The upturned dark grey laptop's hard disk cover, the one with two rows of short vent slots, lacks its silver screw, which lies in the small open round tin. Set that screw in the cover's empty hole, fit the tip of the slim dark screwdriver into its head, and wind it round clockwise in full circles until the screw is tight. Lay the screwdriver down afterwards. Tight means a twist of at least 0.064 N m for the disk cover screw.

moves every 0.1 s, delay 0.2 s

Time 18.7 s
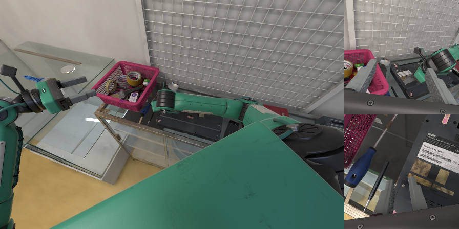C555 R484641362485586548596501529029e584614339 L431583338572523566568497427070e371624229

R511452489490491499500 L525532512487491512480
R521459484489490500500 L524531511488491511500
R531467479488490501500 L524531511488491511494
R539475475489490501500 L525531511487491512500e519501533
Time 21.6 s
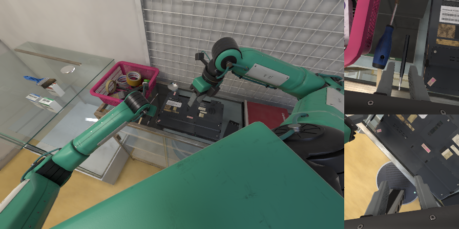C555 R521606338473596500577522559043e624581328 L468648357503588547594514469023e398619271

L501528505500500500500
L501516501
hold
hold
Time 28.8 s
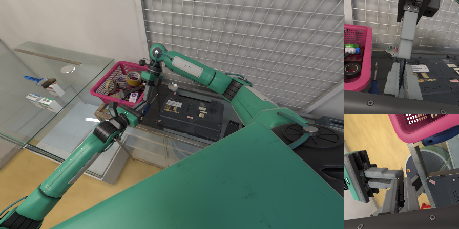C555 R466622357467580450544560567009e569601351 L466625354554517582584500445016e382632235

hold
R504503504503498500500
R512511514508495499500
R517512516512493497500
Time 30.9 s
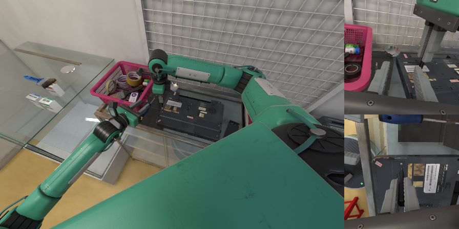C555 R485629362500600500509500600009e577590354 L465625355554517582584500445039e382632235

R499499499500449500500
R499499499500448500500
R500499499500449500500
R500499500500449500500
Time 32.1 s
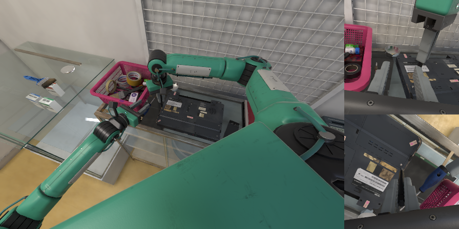C555 R484629362499600500418499443009e578580357 L465625355554517582584500445039e382632235

R500499498501451500500
R499499498501470500500
R500499498500489500500
R500499499
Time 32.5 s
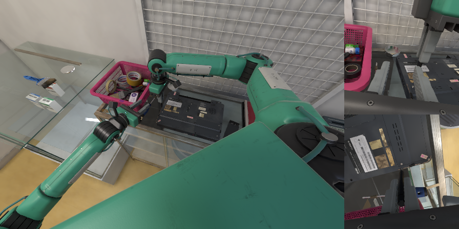C555 R484629362499600500476500403009e578578357 L465625355554517582584500445039e382632235

hold
hold
R502504499
R503508498
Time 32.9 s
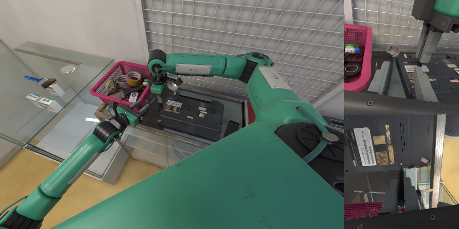C555 R484629362499600500479499402009e578578357 L465625355554517582584500445039e382632235

R502506498
R501501499
hold
hold
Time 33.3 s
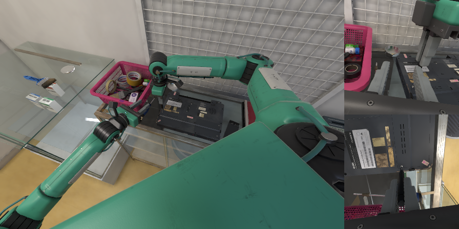C555 R485632362499600500479499402009e578579357 L465625355554517582584500445039e382632235

hold
R499499498
R499500498
hold
R499500499
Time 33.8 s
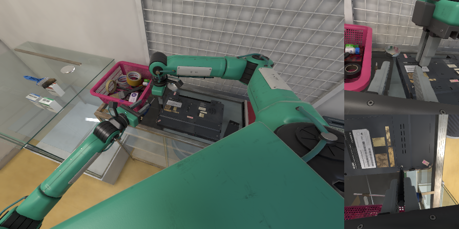C555 R485632362499600500479499402009e578579357 L465625355554517582584500445039e382632235

R499500499
R500501499
R500499499
hold
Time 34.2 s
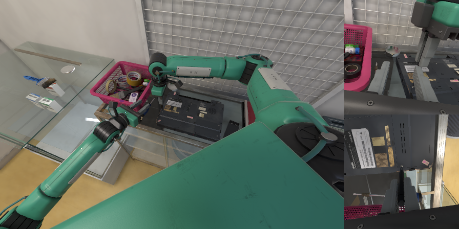C555 R485632362499600500479499402009e578580357 L465625355554517582584500445039e382632235

hold
hold
hold
hold
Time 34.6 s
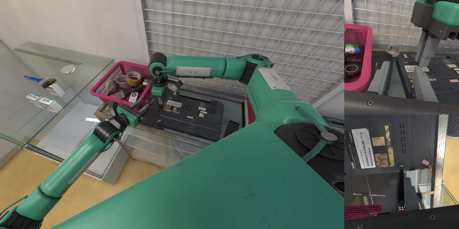C555 R485632362499600500479499402009e578580357 L465625355554517582584500445039e382632235

hold
hold
R501498498
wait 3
R500500499
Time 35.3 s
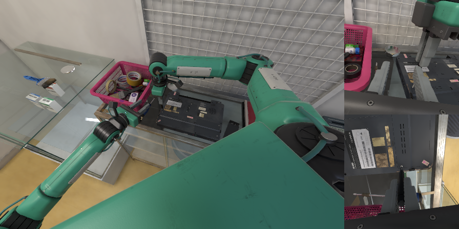C555 R485632362499600500479499402009e578580357 L465625355554517582584500445039e382632235

hold
hold
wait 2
R500500499
hold
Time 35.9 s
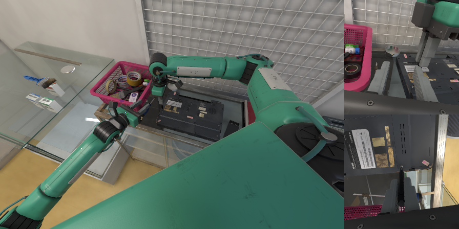C555 R485632362499600500479499402009e578580357 L465625355554517582584500445039e382632235

R500499499
hold
hold
hold
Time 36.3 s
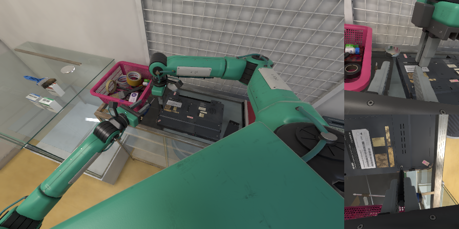C555 R485632362499600500479499402009e578580357 L465625355554517582584500445039e382632235

hold
hold
hold
R500502498
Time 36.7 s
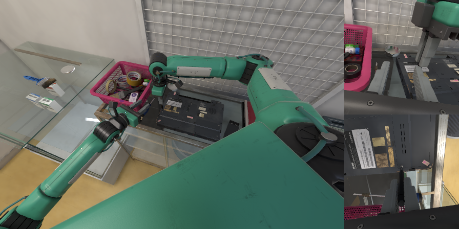C555 R485632362499600500479499402009e578580357 L465625355554517582584500445039e382632235

R500504499500502500500
R500506498500517500500
R500505498500535500500
R500504498500545500500
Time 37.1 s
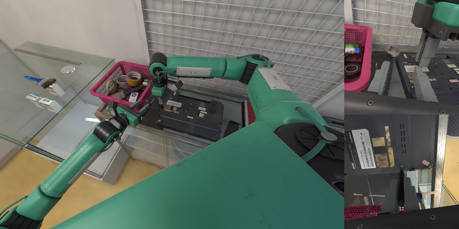C555 R485632362499600500475500403009e578580357 L465625355554517582584500445039e382632236

R500504498499548500500
R500504498499548500500
R500503498499547500500
R499503498499546500500
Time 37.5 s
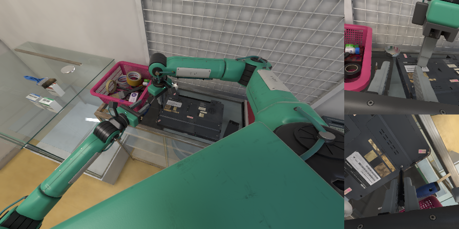C555 R485632362500600500421500438009e578583356 L465626355554517582584500445039e382632236

R500503497500534501500
R500503498500516501500
hold
R500503498
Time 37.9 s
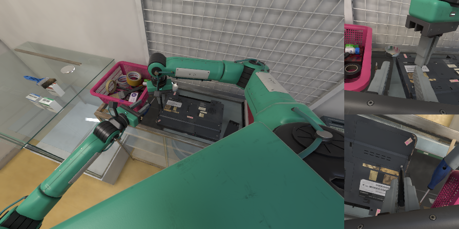C555 R485632362500600501401500489009e577585356 L465625355554517582584500445039e382632236

hold
hold
R500503498499514500500
R499503498499533500500
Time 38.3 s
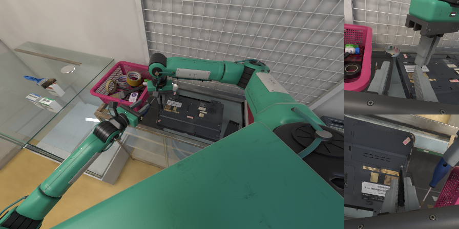C555 R485632362500600501401500490009e577585356 L465625355554517582584500445039e382632236

R499503498499544500500
R500503497500547501500
R500503498500547501500
R500503499499547501500
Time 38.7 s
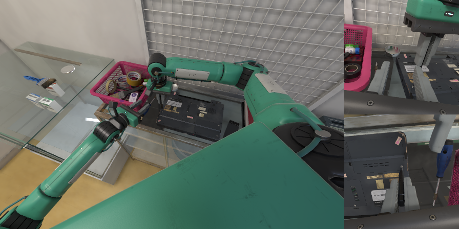C555 R484632362500600500407500537009e577587355 L465625355554517582584500445039e382632236

R499503499499547501500
R499503498500547501500
R499503498500547501500
R499503498500548501500
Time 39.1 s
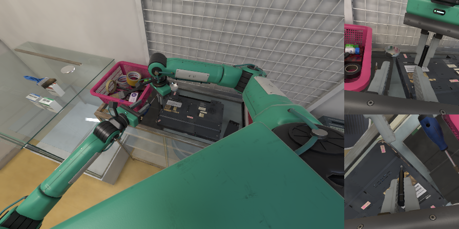C555 R484632362500600500452500588009e576590354 L465625355554517582584500445039e381632236

R500503499499548501500
R499503499499547501500
R498503499500533500500
R499503499500515500500
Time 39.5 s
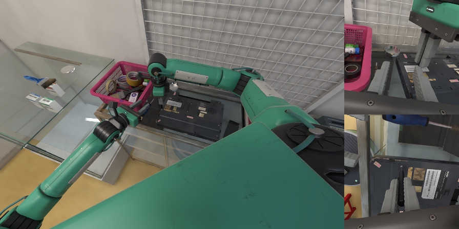C555 R484632362500600500520500598009e576594353 L465625355554517582584500445039e382632236

hold
hold
hold
R500503499500514501500
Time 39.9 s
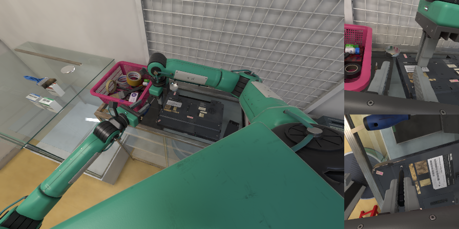C555 R484632362500600500541500591009e575595353 L465625355554517582584500445039e382632236

R500503499500532501500
R499504498501543500500
R499503498501547500500
R500503499500547501500
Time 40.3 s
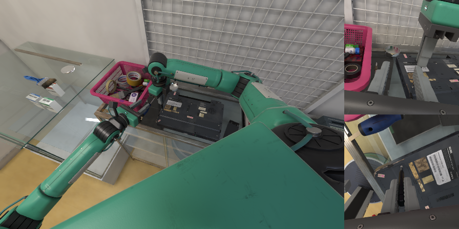C555 R484632362500600499566501575009e575597352 L465625355554517582584500445039e381632236

R500503499500547501500
R500504499500547501500
R500503499500547501500
R500503499500547500500
